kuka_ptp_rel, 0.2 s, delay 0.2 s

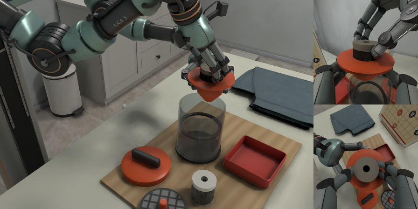R joints 43 -12 84 8 -106 56, 656 -82 1059, 33 33 -88, 70 -72 0, 45, tips 0 -31 145, 12 32 146, -12 32 146. L joints 35 -10 55 76 -68 1, 658 -75 1012, 28 -96 -9, -96 -28 -2, 55, tips 0 36 145, 12 -36 146, -12 -36 146. Torso joints 756. Base. Camera 720 -687 1372, -25 78 -57, 95 30 0

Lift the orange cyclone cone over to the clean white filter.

R: PTP_REL {A1 1.38, A2 0.12, A3 0.13, A4 0.31, A5 -1.43, A6 0.52}
R: GRIP(30.2)
L: GRIP(39.7)
